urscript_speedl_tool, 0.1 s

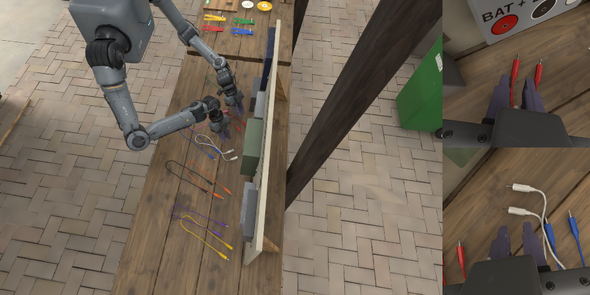R 22 1161 680, 34 87 -37, -74 0 -68, 21. L 103 1166 840, 41 81 -42, -71 0 -70, 20. Base. Camera 1242, 0 88 48, 100 0 0

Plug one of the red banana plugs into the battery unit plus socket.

speedl(in_tool([0.000, 0.000, 0.000, 0.00, 0.00, 0.00]), a=5) # right
rq_move(199) # right
speedl(in_tool([0.020, -0.009, 0.015, 0.00, 0.00, 0.00]), a=5) # left
rq_move(199) # left
set_base([0.000, 0.000, 0.00])
